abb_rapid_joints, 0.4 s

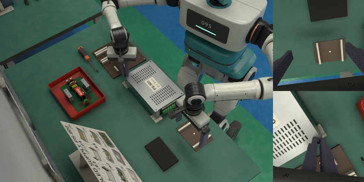R joints 77 55 -70 113 -93 102 -158, 416 -252 90, 0 0 -100, 57 -82 0, 8. L joints 111 34 -103 83 -73 91 -148, 518 191 168, 0 0 -100, -26 -97 0, 128. Torso joints 301. Base. Camera 1035 475 1267, -40 -43 -81, -65 75 -8
T_ROB_R: MoveAbsJ [77.4,55.3,-70.2,113.3,-92.8,101.7,-158.1], vmax, fine, tool0;
T_ROB_R: g_MoveTo 7.7;
T_ROB_L: MoveAbsJ [110.9,34.1,-103.5,83.4,-72.7,90.7,-147.5], vmax, fine, tool0;
T_ROB_L: g_MoveTo 128.0;
Set_torso [300.8];
Set_base [0.0,0.0,0.0];

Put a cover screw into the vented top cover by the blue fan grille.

T_ROB_R: MoveAbsJ [77.1,55.7,-70.1,114.5,-93.0,101.4,-157.4], vmax, fine, tool0;
T_ROB_R: g_MoveTo 0.4;
Set_base [0.1,0.1,0.0];
